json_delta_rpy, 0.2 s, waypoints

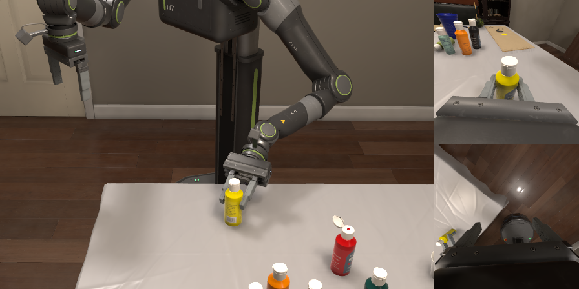R 611 111 1054, 0 0 -100, 0 -100 0, 110. L 440 484 827, 88 32 -34, 34 -94 0, 41. Camera 1137 1095 1575, -61 -58 -54, -70 72 1

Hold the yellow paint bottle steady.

{"right": {"position": {"x": 3.0, "y": 0.0, "z": 1.1}, "rotation": {"roll": 0.3, "pitch": -1.0, "yaw": 1.5}, "grip": 0.64}, "left": {"position": {"x": -0.4, "y": -0.5, "z": 10.8}, "rotation": {"roll": 0.1, "pitch": 0.0, "yaw": 0.0}, "grip": 0.29}}
